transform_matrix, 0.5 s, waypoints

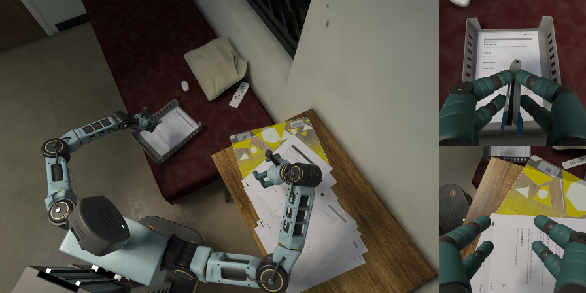R 435 -389 881, 23 49 -84, 90 -43 0, 50, tips 18 -33 131, 19 33 131, -19 33 131, -19 -33 131. L 643 243 526, 51 -30 -81, -50 -87 1, 0, tips 19 9 128, 19 -6 127, -19 -15 130, -19 15 130. Camera 85 -377 1814, 38 17 -91, 32 -95 -4
right matrix: 0.360 0.905 0.228 0.435 0.762 -0.426 0.488 -0.389 0.539 -0.002 -0.843 0.881; gripper: 0.050; thumb: 0.018 -0.033 0.131; index: 0.019 0.033 0.131; middle: -0.019 0.033 0.131; ring: -0.019 -0.033 0.131
left matrix: 0.702 -0.499 0.508 0.643 -0.400 -0.866 -0.300 0.243 0.589 0.008 -0.808 0.526; gripper: 0.000; thumb: 0.019 0.009 0.128; index: 0.019 -0.006 0.127; middle: -0.019 -0.015 0.130; ring: -0.019 0.015 0.130

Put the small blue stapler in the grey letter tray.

right matrix: 0.360 0.904 0.228 0.435 0.761 -0.427 0.488 -0.389 0.539 -0.002 -0.842 0.881; thumb: 0.018 -0.034 0.131; middle: -0.019 0.033 0.130; ring: -0.019 -0.034 0.131
left matrix: 0.743 -0.406 0.533 0.641 -0.327 -0.914 -0.240 0.287 0.585 0.005 -0.811 0.437; index: 0.019 -0.007 0.127; middle: -0.019 -0.005 0.127; ring: -0.019 0.006 0.126
